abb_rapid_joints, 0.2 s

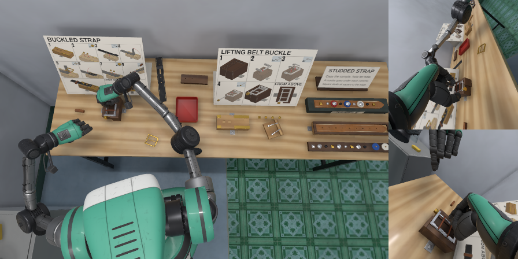R joints 90 0 -52 49 94 -75 -52, 605 133 97, -2 25 -97, -2 97 25, 0, tips 21 44 80, 17 48 125, 6 43 74, -10 40 66, -22 39 60. L joints 36 56 5 123 97 -77 -47, 480 213 152, 44 -18 -88, -16 95 -28, 15, tips 15 -25 125, 15 -67 125, 6 -44 75, -10 -40 66, -21 -40 60. Torso joints 168. Base. Camera 121 -187 1149, 28 -5 -96, -16 -99 1
T_ROB_R: MoveAbsJ [89.7,0.0,-52.3,48.9,94.4,-74.8,-51.8], vmax, fine, tool0;
T_ROB_R: g_MoveTo 0.0;
T_ROB_R: Set_thumb [20.8,44.4,80.1];
T_ROB_R: Set_index [17.2,47.8,124.5];
T_ROB_R: Set_middle [6.1,43.4,74.4];
T_ROB_R: Set_ring [-9.5,40.4,66.4];
T_ROB_R: Set_little [-22.2,38.8,59.8];
T_ROB_L: MoveAbsJ [35.5,55.5,5.2,122.8,96.7,-77.3,-46.5], vmax, fine, tool0;
T_ROB_L: g_MoveTo 15.1;
T_ROB_L: Set_thumb [15.0,-25.4,124.5];
T_ROB_L: Set_index [15.2,-67.3,125.2];
T_ROB_L: Set_middle [6.4,-43.6,74.8];
T_ROB_L: Set_ring [-10.0,-40.2,65.7];
T_ROB_L: Set_little [-21.3,-39.6,59.6];
Set_torso [168.2];
Set_base [0.0,0.0,0.0];

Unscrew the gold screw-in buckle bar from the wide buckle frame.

T_ROB_R: Set_thumb [20.7,44.3,80.0];
T_ROB_R: Set_index [16.8,47.6,124.7];
T_ROB_R: Set_middle [6.1,43.1,75.2];
T_ROB_R: Set_ring [-9.5,40.4,66.3];
T_ROB_R: Set_little [-21.7,38.1,60.2];
T_ROB_L: MoveAbsJ [41.2,54.1,-4.3,122.6,92.7,-77.5,-57.7], vmax, fine, tool0;
T_ROB_L: Set_thumb [14.8,-26.0,123.8];
T_ROB_L: Set_index [15.1,-67.7,125.2];
T_ROB_L: Set_ring [-10.1,-40.4,66.3];
T_ROB_L: Set_little [-21.0,-39.6,59.8];
Set_base [0.1,-0.2,0.0];
